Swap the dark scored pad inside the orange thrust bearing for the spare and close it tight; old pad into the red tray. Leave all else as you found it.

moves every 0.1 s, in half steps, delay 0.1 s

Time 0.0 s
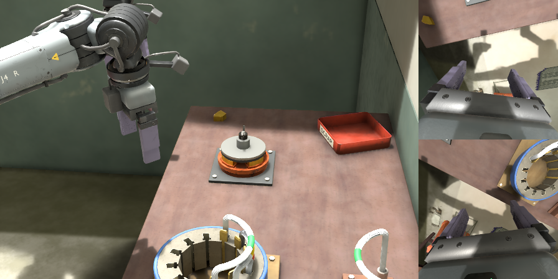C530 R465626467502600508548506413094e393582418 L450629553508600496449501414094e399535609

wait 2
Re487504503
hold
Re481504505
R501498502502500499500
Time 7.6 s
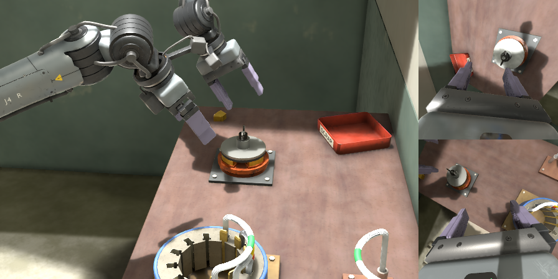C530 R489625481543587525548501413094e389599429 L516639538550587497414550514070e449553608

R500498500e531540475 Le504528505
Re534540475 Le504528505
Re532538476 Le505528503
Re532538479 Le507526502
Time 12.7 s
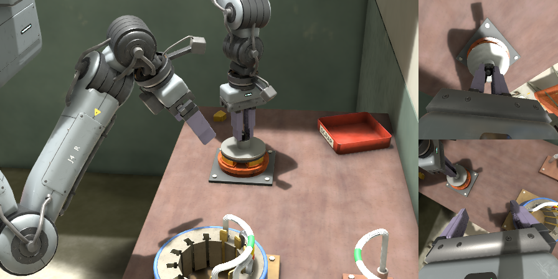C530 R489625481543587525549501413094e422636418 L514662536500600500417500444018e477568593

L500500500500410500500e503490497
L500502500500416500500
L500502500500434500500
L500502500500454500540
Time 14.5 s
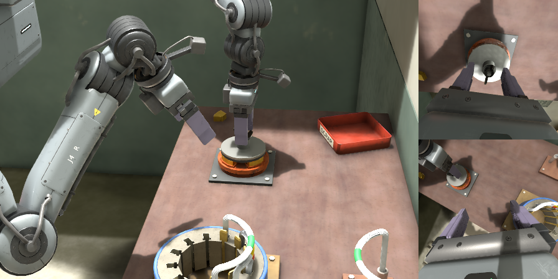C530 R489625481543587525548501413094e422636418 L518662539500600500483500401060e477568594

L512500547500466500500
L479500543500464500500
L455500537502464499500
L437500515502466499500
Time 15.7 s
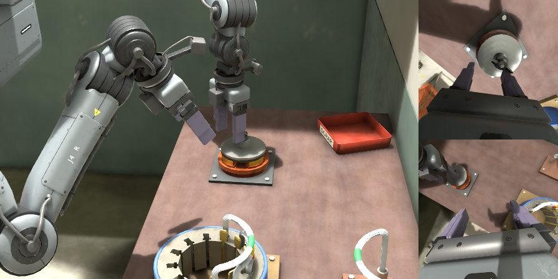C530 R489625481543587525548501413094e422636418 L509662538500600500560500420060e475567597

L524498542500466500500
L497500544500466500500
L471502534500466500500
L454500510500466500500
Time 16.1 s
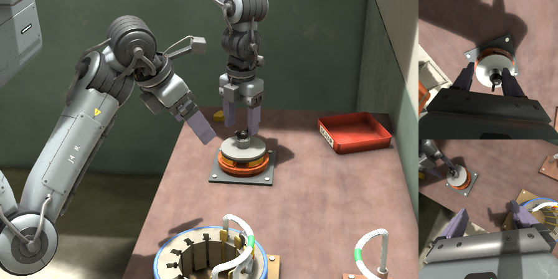C530 R490625481543587525549501413094e422636418 L512662546500600500579500439060e470568602

L445500486500466500500
L452500457500466500500e508502491
L467500434500466500500e532494466
L491500430498466501500e543488452
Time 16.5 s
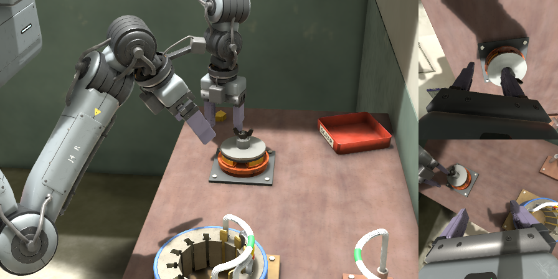C530 R489625481543587525549501413094e422636418 L502662541500600500593500462060e471568601

L516500440498466501500e543482449
L535498467500468500500
L543498493500470500500
L539498520500482500500
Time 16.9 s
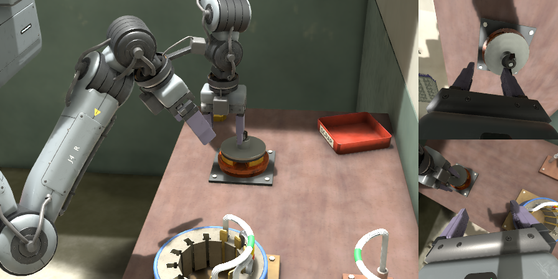C530 R489625481543587525548501413094e422636418 L506662531500600500599500487060e478566593

L527500542
L509500555
L489500556
L473500540
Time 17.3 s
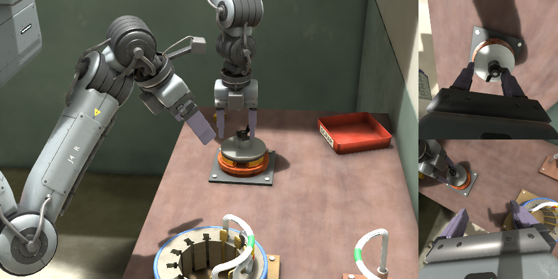C530 R489625481543587525549501413094e422636418 L510662540500600500600500492060e473565599

L464500519
L462500495
L464500472
L476500455e523500474
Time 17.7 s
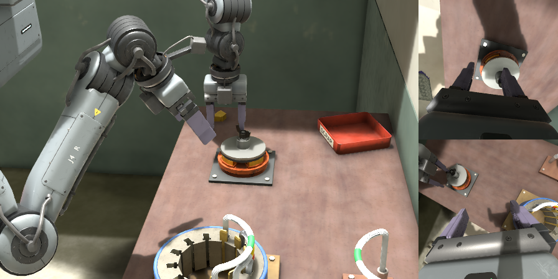C530 R489625481543587525549501413094e422636418 L503661543500600500600500492060e471565602

L491500445
L510498446
L525500458
L536500481
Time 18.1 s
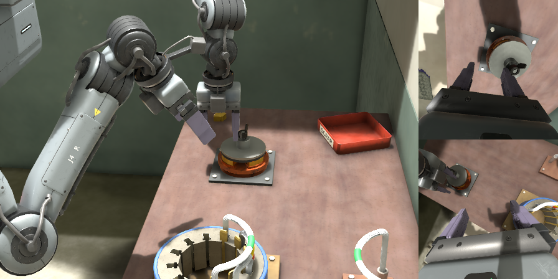C530 R489625481543587525548501413094e422636418 L502661532500600500600500492060e477566594

L539498504
L536498528
L525498547
L509500555
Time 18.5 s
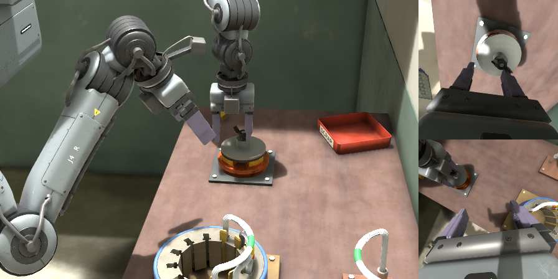C530 R489625480543587525548501413094e422636418 L510661534500600500600500492060e477565595

L490500554
L473500540
L464500519
L462500495e492496509
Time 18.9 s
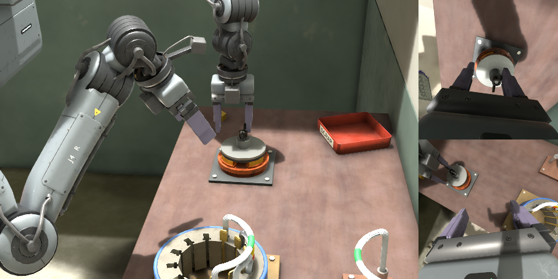C530 R489625481543587525549501413094e422636418 L507661544500600500600500492060e471565602

L463500474e505496496
L476500455e519500479
L491500445
L510500446
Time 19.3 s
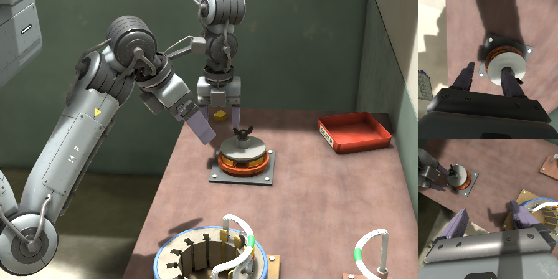C530 R489625481543587525548501413094e422636418 L500661537500600500600500492060e474565598

L525500458
L536498484
L538500505
L533500527
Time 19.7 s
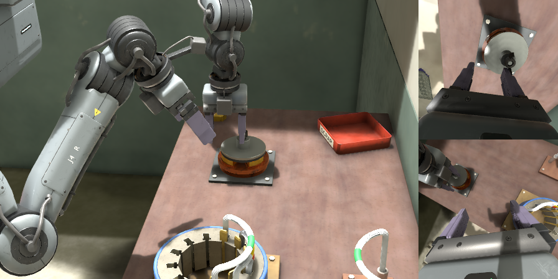C530 R489625481543587525548501413094e422636418 L506661530500600500600500492060e478565592

L526500541500502500500
L527500530500516500500
L528500508500528500500
L517498499500520500500
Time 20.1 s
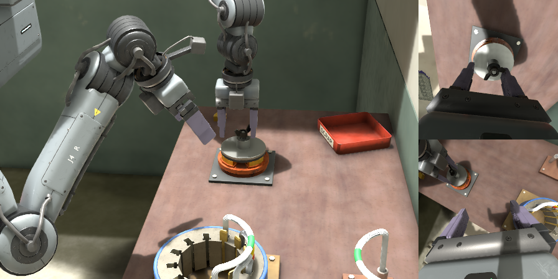C530 R489625481543587525549501413094e422636418 L513661537500600500599500484060e477565594

hold
L500500500
hold
hold
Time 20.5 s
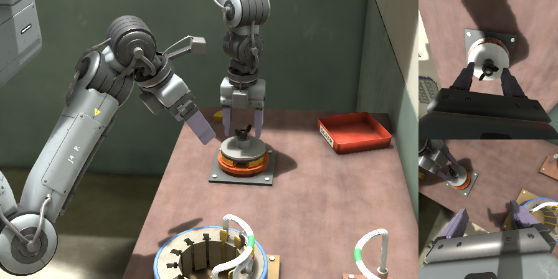C530 R489625481543587525549501413094e422636418 L514661537500600500598500478060e478565593

hold
L498500501500544500484
L500500500500586500500e502486499
L502500499500598500500
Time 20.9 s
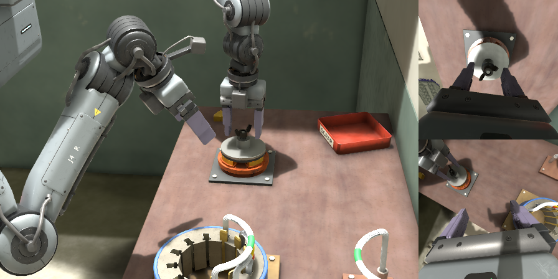C530 R489625481543587525548501413094e422636418 L514661537500600500590500456060e478563593

L500500500500594500500
L498500501500558500500e502488499
hold
L500500500500502500500
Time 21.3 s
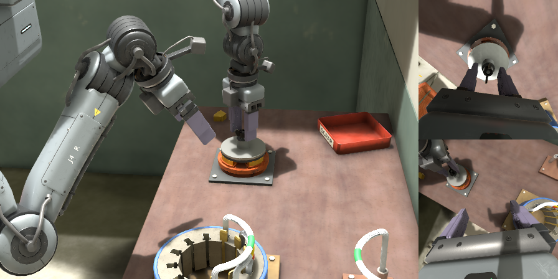C530 R489625481543587525548501413094e422636418 L514661537500600500554500416044e479561592

L502500499500500500460
L500500500500500500460
L500500500500500500470
L500500500
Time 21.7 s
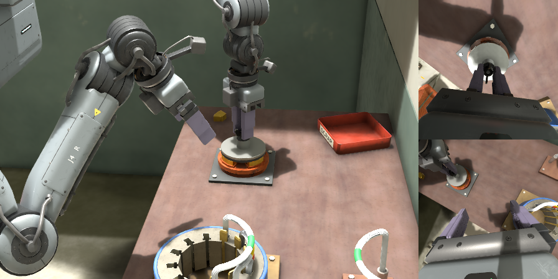C530 R489625481543587525548501413094e423636418 L514661536500600500554500416019e479561592

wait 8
L500498500
L500492500
L500488500
L500488500
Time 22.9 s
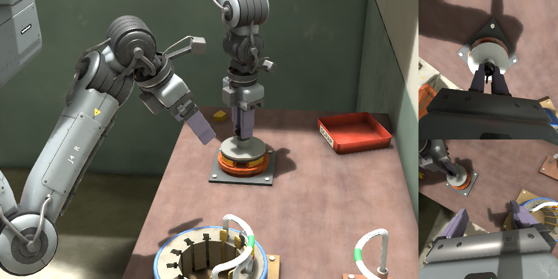C530 R489625481543587525548501413094e422636418 L514660536500600500554500416019e478560593

L500490500
L500490500
L500492500
hold
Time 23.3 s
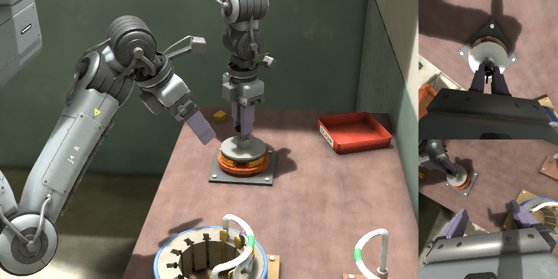C530 R489625481543587525548501413094e422636418 L514657536500600500554500416019e478559593

hold
hold
L510498500
L523494497
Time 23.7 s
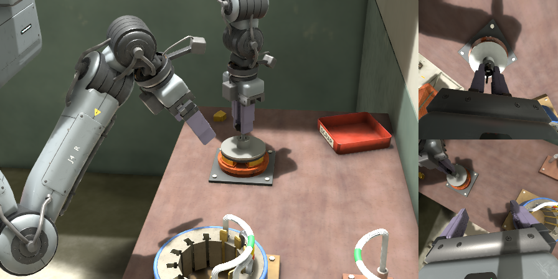C530 R489625481543587525548501413094e422636418 L515657536500600500554500416019e479559592

L543488493
L562486491
L578490488
L587498486
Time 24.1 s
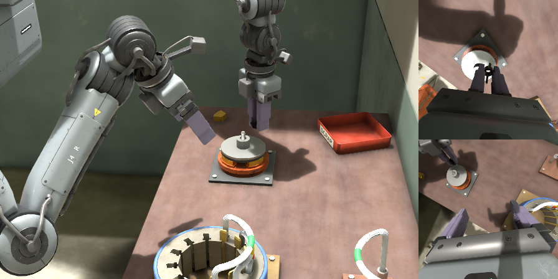C530 R489625481543587525548501413094e423636418 L528655534499600500554500416019e483559585

L578518488
L564542489e523520440
L553566493e523534437
L548580492e515544433
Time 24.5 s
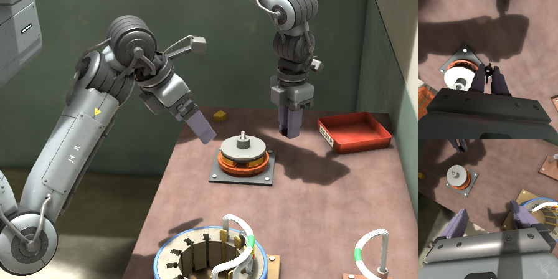C530 R489625481543587525548501413094e423636418 L543663532499600500554501416019e489563570

L539580494
L530568496
L516558500
L504544502
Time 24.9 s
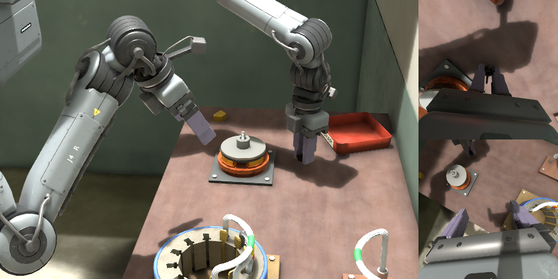C530 R489625481543587525548501413094e422636417 L550678531499600500554500416019e491574557

L500530500
L500518500500500500523
L500508500
L500502500
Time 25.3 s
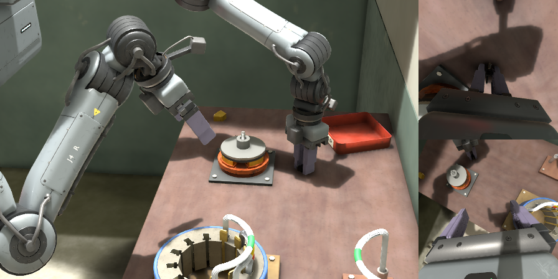C530 R489625481543587525549501413094e422636417 L550683531500600500554500416019e490577555

hold
hold
hold
hold
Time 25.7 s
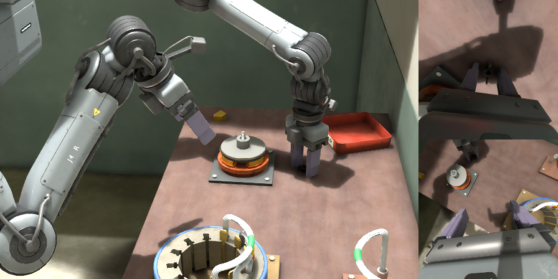C530 R489625481543587525548501413094e422636417 L550683531500600500554500416042e490577555

hold
L500490500
L500478500
L496462501500502497500
L488450505502506496511
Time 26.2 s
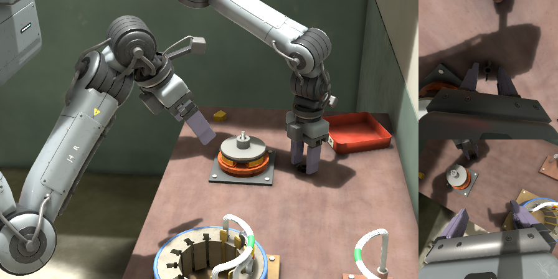C530 R489625481543587525549501413094e422636418 L550678531501600500554500416042e491573559

L472444507505516491500
L455442508507526484500
L436440511508534478500e467460605
L425442512510538474500e457468605
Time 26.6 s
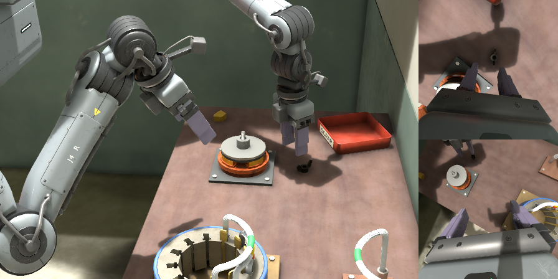C530 R489625481543587525549501413094e422636418 L540665533513599504537499407053e486563578

L416456512508540472500e454474595
L411472511506542472500
L411488508505538475500
L420496506502532477500
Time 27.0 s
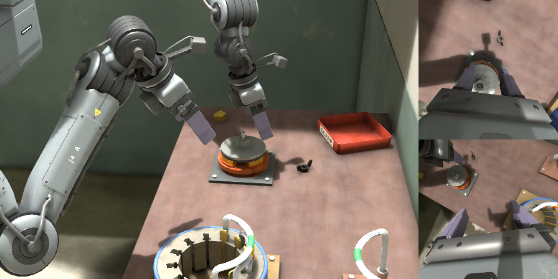C530 R489625481543587525549501413094e423637418 L522658536536593502508500400053e475560597

L439498504502526483500
L455500505501518489500
L478508502499510493500
L497518500
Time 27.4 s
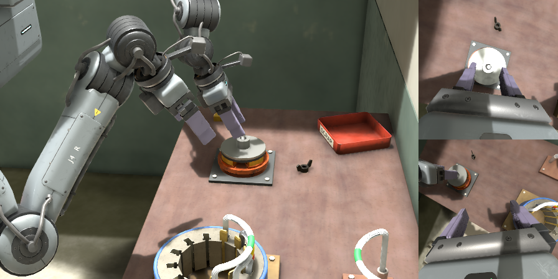C530 R489625481543587525549501413094e423637418 L511658537545589497493500400053e467562606

L512530498500502500500
L519538498e513508487
L516532497e513506487
L512520498499500498460
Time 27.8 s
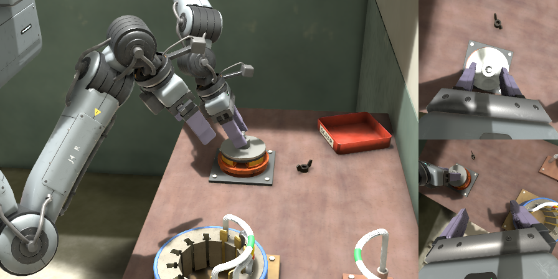C530 R489625481543587525548501413094e422636418 L515665536545589497492500400053e469564603

L504510499499500498460
L501504502500500500460
hold
L500498500500500500460
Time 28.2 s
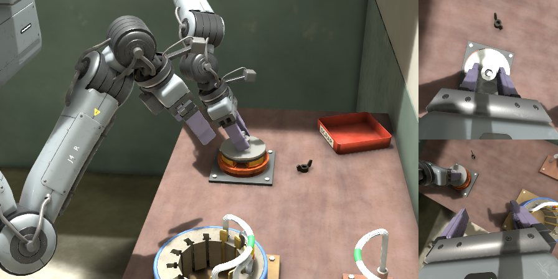C530 R489625481543587525548501413094e422636418 L515667536546589496492500400031e469565603

L500498500500500500469
hold
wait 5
L502486499
L502474499
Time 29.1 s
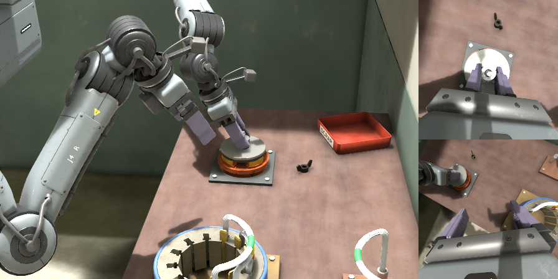C530 R489625481543587525548501413094e422636418 L515666536546589496492500400030e469565603

L500460500
L500448500
L500438500
L501438502
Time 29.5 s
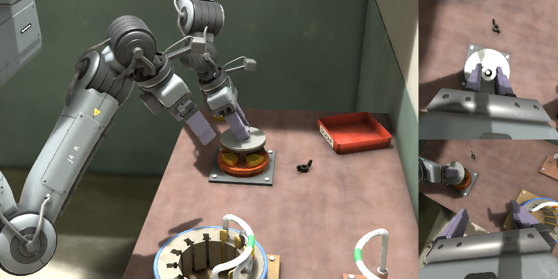C530 R489625481543587525549501413094e422636418 L515657536546589496492500400030e468560605

L505446512500496500500
L506458523500494500500
L509474542500492500500
L511492561500488500500
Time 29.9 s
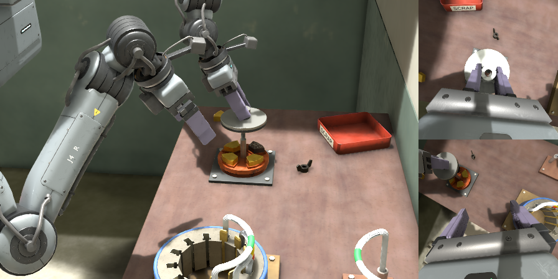C530 R489625481543587525549501413094e422636418 L516646540545589497495500400030e464557609

Re500502500 L516504580502484499500e454500535
L518516591502482499500e452504536
L518536589500480500500e459514529
L514560577500480500500e474520516
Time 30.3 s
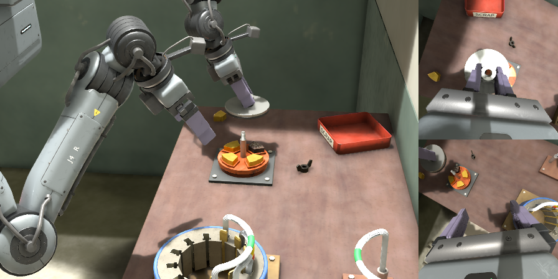C530 R489625481543587525548501413094e422637418 L520649558545589504508500400030e454558616

L512576565500482500500e489520506
L510580554500482500500
L507572543502484499500
L505562532502490499500
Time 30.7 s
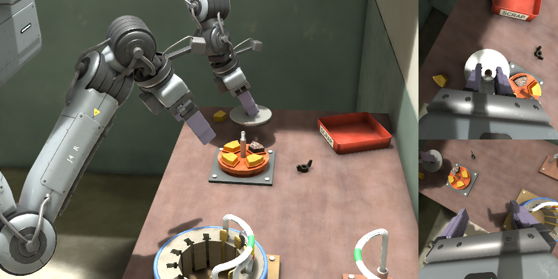C530 R489625481543587525548501413094e422636418 L522666572544589510522500402030e454563616

L504552517499494498500
L501542504
L500526500
L500516500500500500522
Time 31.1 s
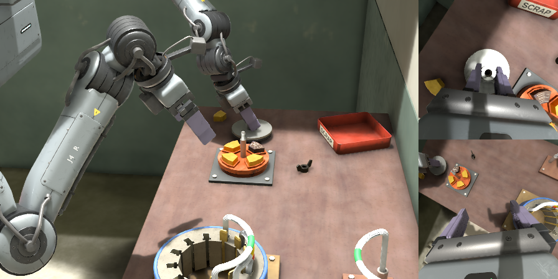C530 R489625481543587525548501413094e422636418 L523678575544589512526500403030e456567614

L500506500
hold
hold
hold
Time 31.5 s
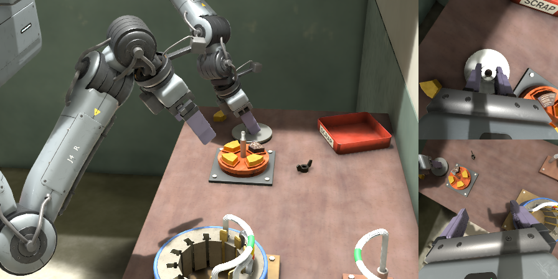C530 R489625481543587525549501413094e422636418 L523679575544589512526500403040e456567614

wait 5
L500502500
hold
hold
L500490500
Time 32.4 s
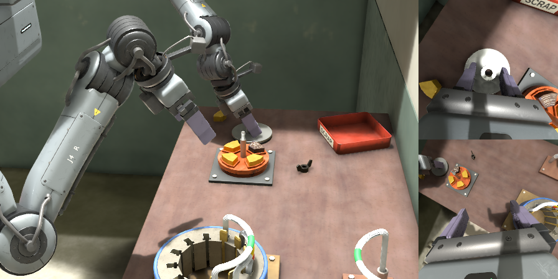C530 R489625481543587525548501413094e422636418 L523679575544589512526500403052e456568614

L500476500500502500500
L500458497500508500500
L500446490502518499482
L499446483500536497500
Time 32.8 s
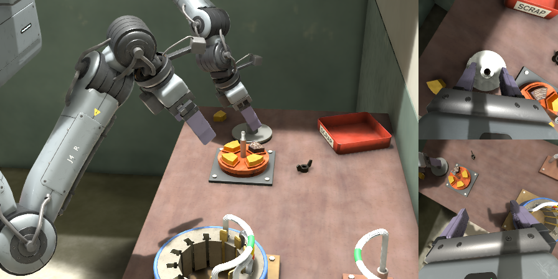C530 R489625481543587525549501413094e422636418 L523670574545589509519500402052e452564617

L500454474500552497500
L496466464500558497500
L496476454497558497500
L494488445497558497500e494492505
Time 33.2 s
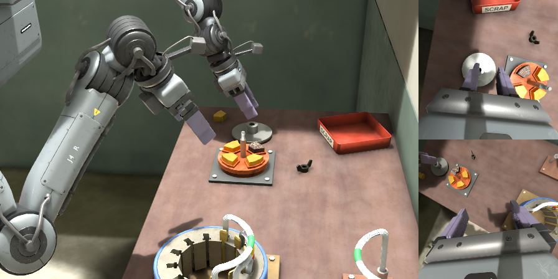C530 R489625481543587525549501413094e422636418 L522662566547588489477500403034e444562621

L494496443497558497500
L493498441497558497500
L490500441497558497500
L490502446497554497500
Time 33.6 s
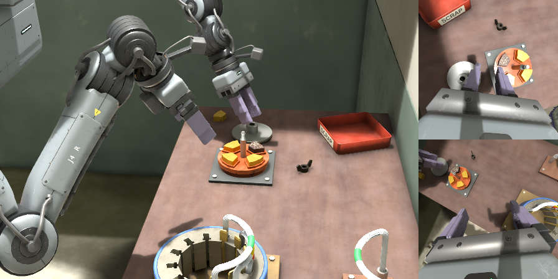C530 R489625481543587525548501413094e423636418 L520662553539586468437500422034e447562620

L494504451497546497500
L501518460499530498500
L509534470500516500500
L512540477
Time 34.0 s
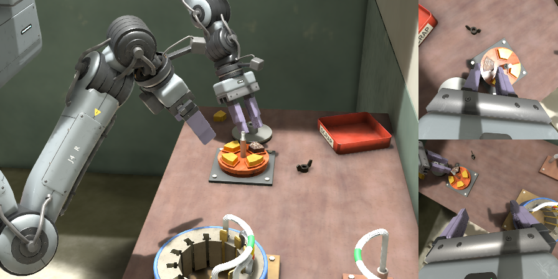C530 R489625481543587525548501413094e423636418 L520666544531586458420500441034e454563616

L512536480
L510528487
L506518492500500500465
hold
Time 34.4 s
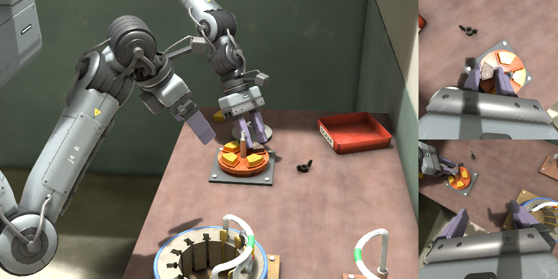C530 R489625481543587525549501413094e422636418 L523672541530586458419500441034e459566612

hold
L499502498
hold
hold
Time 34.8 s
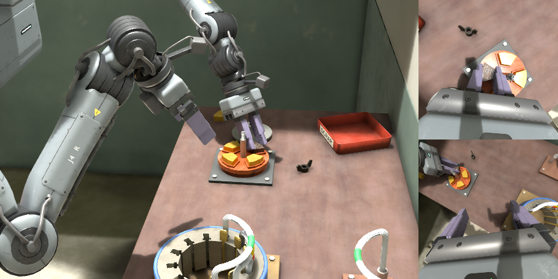C530 R489625481543587525548501413094e422636418 L523672541531586458419500441026e459566612

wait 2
L500490500
L500478500
L507464502500498500500
L515458506500492500500
